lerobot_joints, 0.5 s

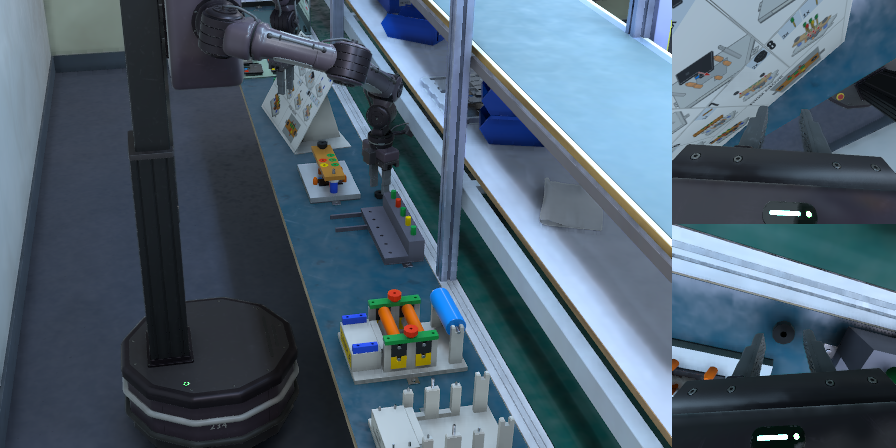R joints 79 23 -114 80 -61 -5 128, 481 -116 37, -1 0 -100, 34 -94 0, 45. L joints 106 90 -125 130 -75 -12 -91, 300 345 158, 0 0 -100, -64 -76 0, 37. Torso joints 773. Base. Camera -104 -2467 1238, 17 86 -48, 98 -19 0
{"right_j1.pos": 79.4, "right_j2.pos": 23.1, "right_j3.pos": -114.1, "right_j4.pos": 80.4, "right_j5.pos": -60.8, "right_j6.pos": -5.1, "right_j7.pos": 128.1, "right_grip.pos": 41, "left_j1.pos": 106.0, "left_j2.pos": 89.9, "left_j3.pos": -125.1, "left_j4.pos": 130.1, "left_j5.pos": -75.2, "left_j6.pos": -12.1, "left_j7.pos": -91.5, "left_grip.pos": 34, "t1.pos": 772.6, "forward.pos": 0.0, "left.pos": 0.0, "turn_left.pos": 0.0}

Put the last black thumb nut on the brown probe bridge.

{"right_j1.pos": 76.9, "right_j2.pos": 21.9, "right_j3.pos": -114.7, "right_j4.pos": 77.3, "right_j5.pos": -58.6, "right_j6.pos": -5.8, "right_j7.pos": 126.5, "right_grip.pos": 5, "left_j1.pos": 106.0, "left_j2.pos": 89.9, "left_j3.pos": -125.1, "left_j4.pos": 130.1, "left_j5.pos": -75.2, "left_j6.pos": -12.1, "left_j7.pos": -91.5, "left_grip.pos": 34, "t1.pos": 772.7, "forward.pos": 0.0, "left.pos": -0.2, "turn_left.pos": 0.0}
